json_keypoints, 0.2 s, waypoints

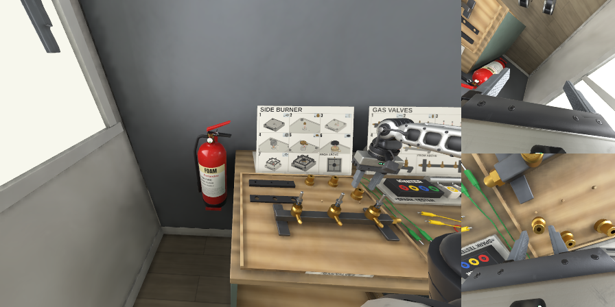R 272 -655 73, 0 0 -100, 66 75 0, 41. L 455 101 477, 0 0 -100, 0 100 0, 110. Base. Head -29 32. Camera 119 -43 464, 75 -41 -52, -48 -88 0
{"right": {"points": [271.9, -654.9, 193.0, 251.9, -677.4, 73.0, 292.1, -631.7, 73.1]}, "left": {"points": [454.7, 100.8, 596.5, 454.8, 165.7, 476.4, 454.9, 35.7, 476.6]}, "base": [0.0, 0.0, 0.000], "head": [-0.501, 0.551]}

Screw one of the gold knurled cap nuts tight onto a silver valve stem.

{"right": {"points": [271.7, -654.9, 193.4, 251.8, -677.5, 73.4, 292.0, -631.8, 73.5]}, "left": {"points": [454.8, 100.9, 596.5, 454.8, 165.8, 476.5, 455.0, 35.8, 476.6]}}
